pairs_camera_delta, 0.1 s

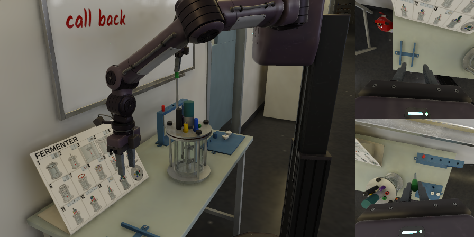R -3 -244 1415, -12 92 37, 23 -34 91, 17. L -160 153 902, 1 94 34, 43 -32 84, 44. Base. Camera 691, -2 -94 -34

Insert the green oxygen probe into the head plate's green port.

R: position x=+12 y=+14 z=-51 rotation rx=-0.3 ry=+0.0 rz=-0.1 grip=-17 | L: position x=+0 y=+0 z=+0 rotation rx=+0.1 ry=+0.0 rz=+0.0
